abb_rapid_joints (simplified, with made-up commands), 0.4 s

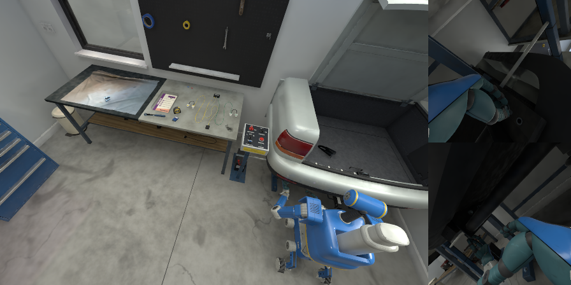R joints -26 18 -35 123 85 -15 6, 346 46 97, 12 99 0, 99 -12 0, 96, tips 15 -12 123, 21 106 124, 4 106 125. L joints 5 26 -39 79 52 86 136, 468 251 145, 0 0 100, -96 -29 0, 9, tips 15 -35 125, 24 -57 126, 6 -59 125. Torso joints 109. Base. Camera -492 951 1705, 62 7 -78, 21 -98 8
T_ROB_R: MoveAbsJ [-25.8,17.8,-34.6,122.7,85.0,-15.2,6.3], v10, fine, tool0;
T_ROB_R: g_MoveTo 96.0;
T_ROB_R: Set_thumb [14.9,-12.4,122.7];
T_ROB_R: Set_index [21.2,105.9,123.7];
T_ROB_R: Set_middle [3.8,106.1,125.5];
T_ROB_L: MoveAbsJ [4.7,25.7,-38.6,79.0,51.7,85.9,136.0], v10, fine, tool0;
T_ROB_L: g_MoveTo 8.8;
T_ROB_L: Set_thumb [14.9,-34.6,124.7];
T_ROB_L: Set_index [23.7,-57.4,125.8];
T_ROB_L: Set_middle [5.9,-59.4,125.2];
Set_torso [109.4];
Set_base [0.0,0.0,0.0];

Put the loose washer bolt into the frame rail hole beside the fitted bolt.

T_ROB_R: Set_thumb [14.9,-12.0,123.5];
T_ROB_R: Set_index [21.2,106.3,124.8];
T_ROB_R: Set_middle [3.7,106.3,125.4];
T_ROB_L: MoveAbsJ [3.7,31.0,-41.7,83.1,51.2,83.3,143.8], v60, fine, tool0;
T_ROB_L: g_MoveTo 7.0;
T_ROB_L: Set_thumb [14.9,-35.8,124.5];
T_ROB_L: Set_index [23.2,-57.0,125.4];
T_ROB_L: Set_middle [6.0,-58.7,124.9];
